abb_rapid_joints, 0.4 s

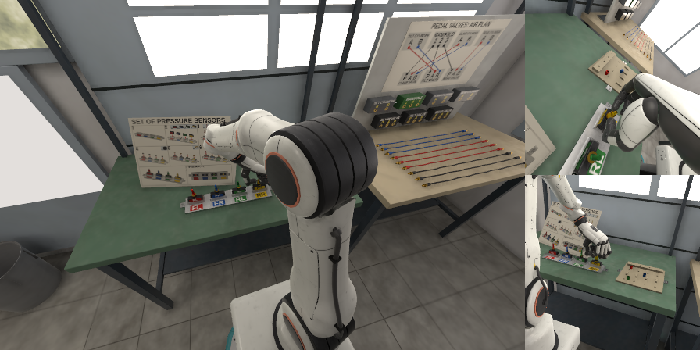R joints -14 10 111 -63 86 94, 545 -19 915, 0 1 -100, 2 -100 -1, 9, tips 24 45 154, 25 88 156, 9 61 105, -14 57 92, -30 55 85. Torso joints 422. Base. Camera 20 132 1492, 68 -21 -70, -30 -95 0
MoveAbsJ [-13.7,10.0,110.8,-62.8,85.9,93.6], vmax, fine, tool0;
g_MoveTo 8.7;
Set_thumb [24.1,45.0,154.1];
Set_index [25.1,88.4,156.5];
Set_middle [8.8,61.5,104.6];
Set_ring [-13.9,57.2,92.2];
Set_little [-30.1,55.5,84.7];
Set_torso [421.7];
Set_base [0.0,0.0,0.0];

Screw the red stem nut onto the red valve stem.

MoveAbsJ [-13.6,9.0,109.9,-63.1,87.8,91.6], vmax, fine, tool0;
g_MoveTo 8.3;
Set_thumb [24.3,45.3,154.2];
Set_index [24.8,87.8,156.3];
Set_middle [8.6,61.7,105.0];
Set_ring [-14.0,57.2,93.3];
Set_little [-29.5,55.6,84.8];
Set_base [0.0,0.1,0.0];
